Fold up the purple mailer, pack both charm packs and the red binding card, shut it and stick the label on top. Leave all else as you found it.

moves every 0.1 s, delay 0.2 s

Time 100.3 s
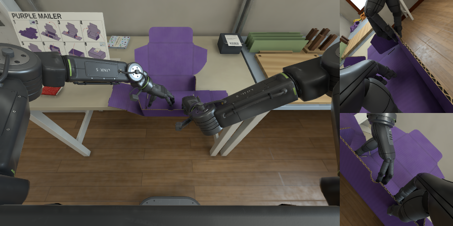C555 R512625338495597523479476595000t513535605i518545606m503543604r490541602l478538592e584547306 L487634357500600500400500493081t513511603i518413605m504408605r490412603l477416588e420556311 E500555

Rt500533481m500495498 L500512507
L499513501
hold
L500508499
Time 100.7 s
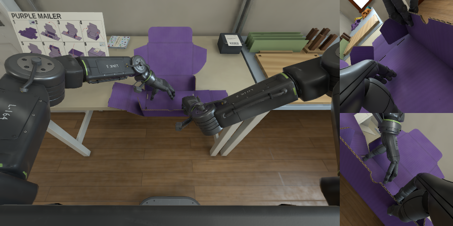C555 R512625337495597523479476595000t513535605i518545606m503543604r490541602l478538592e583547306 L488637364500600500400500492081t513510603i518412605m504411605r490410603l477415587e425561312 E500555

hold
Lm498501501
Lm498500502
Lt499499501
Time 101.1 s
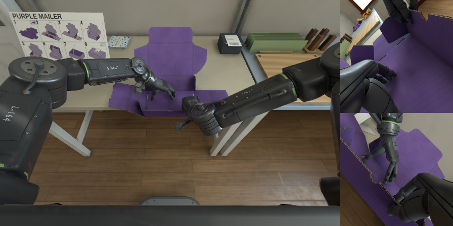C555 R512626338495597523479476595000t513534605i518545606m503543604r490541602l478538592e584548307 L488638365502600501400502492081t513511603i518412605m505411604r490410603l477415587e424562312 E500555

Lm497500502
R499498500 Lm497500502
Lt499498501
R499497500
Lm497499502
